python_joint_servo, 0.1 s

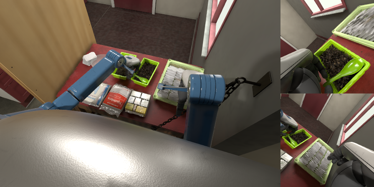R joints 2 -8 -27 140 -23 -109 12, 507 -53 322, 0 0 -100, 100 0 0, 136, tips 21 -15 175, 30 148 177, 6 149 178, -18 150 173, -40 147 146. L joints 19 28 -25 87 31 -56 3, 766 273 58, 0 0 -100, -95 30 0, 11, tips 24 -44 154, 25 -90 157, 9 -62 105, -14 -57 94, -30 -56 85. Torso joints 546. Camera 123 23 895, 51 16 -85, 30 -96 0
right.servo_j([0.043, -0.138, -0.479, 2.441, -0.395, -1.907, 0.201])
right.gripper.move(0.136)
right.move_thumb(0.021, -0.015, 0.175)
right.move_index(0.030, 0.148, 0.177)
right.move_middle(0.006, 0.149, 0.178)
right.move_ring(-0.018, 0.150, 0.173)
right.move_little(-0.040, 0.147, 0.146)
left.servo_j([0.332, 0.497, -0.440, 1.521, 0.540, -0.980, 0.061])
left.gripper.move(0.011)
left.move_thumb(0.024, -0.044, 0.154)
left.move_index(0.025, -0.090, 0.157)
left.move_middle(0.009, -0.062, 0.105)
left.move_ring(-0.014, -0.057, 0.094)
left.move_little(-0.030, -0.056, 0.085)
torso.move(0.546)

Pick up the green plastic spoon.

left.servo_j([0.333, 0.496, -0.440, 1.520, 0.540, -0.980, 0.060])
left.gripper.move(0.007)
left.move_thumb(0.024, -0.047, 0.154)
left.move_index(0.025, -0.086, 0.157)
left.move_little(-0.030, -0.055, 0.085)
